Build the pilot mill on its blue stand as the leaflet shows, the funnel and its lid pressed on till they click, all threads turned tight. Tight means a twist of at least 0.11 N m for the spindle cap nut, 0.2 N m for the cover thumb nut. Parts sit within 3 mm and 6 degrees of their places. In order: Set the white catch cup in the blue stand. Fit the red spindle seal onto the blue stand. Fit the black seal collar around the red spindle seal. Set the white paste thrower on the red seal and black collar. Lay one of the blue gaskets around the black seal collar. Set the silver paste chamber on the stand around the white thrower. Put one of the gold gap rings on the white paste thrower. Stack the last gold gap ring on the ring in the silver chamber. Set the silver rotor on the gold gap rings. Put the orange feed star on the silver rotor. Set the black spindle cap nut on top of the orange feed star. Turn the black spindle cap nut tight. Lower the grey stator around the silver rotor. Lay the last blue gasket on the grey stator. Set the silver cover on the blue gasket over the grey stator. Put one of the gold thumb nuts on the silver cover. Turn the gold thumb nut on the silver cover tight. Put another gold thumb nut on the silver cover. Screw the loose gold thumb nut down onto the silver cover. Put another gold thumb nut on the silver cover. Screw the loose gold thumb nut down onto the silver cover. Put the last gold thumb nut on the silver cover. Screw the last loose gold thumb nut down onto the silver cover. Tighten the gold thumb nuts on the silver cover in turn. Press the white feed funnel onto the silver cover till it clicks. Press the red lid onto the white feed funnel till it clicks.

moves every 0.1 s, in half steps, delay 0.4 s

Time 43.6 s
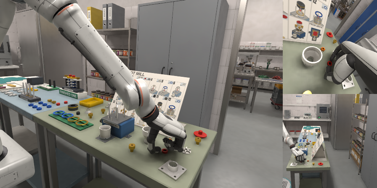C515 R525595389501600509594496533012t525543655i524592656m509562605r486557593l469556584e420462358

Rt500497500i500499500
Rt500500499i500499499m500500499r500500499l501500499
Rt500505498i501495498m500500495r500500496l501501496
Ri501495498r500500496
Rm500500495r500500496l501501496
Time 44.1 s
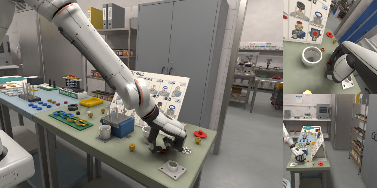C515 R525594389501600509594496533005t525547655i525585657m509561605r486557593l469556584e420462358

Rm500500495r500500496l501501497
Rr500501496l501501497
Rm500500496r500501496l500501497
Rm500500496r500501496l500500497
Rm500500496r500501496l500501497
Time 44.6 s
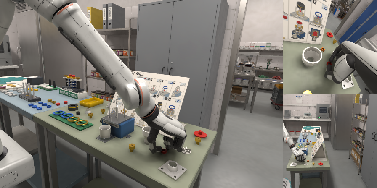C515 R525594389501600509594496533005t524547655i525585657m509562599r486557588l470557580e420462358

Rm500501496r500501496l500501497
R498498500
R498488500m500502498r499502498l500501498
R498476500500502500500
R496458502500506500500
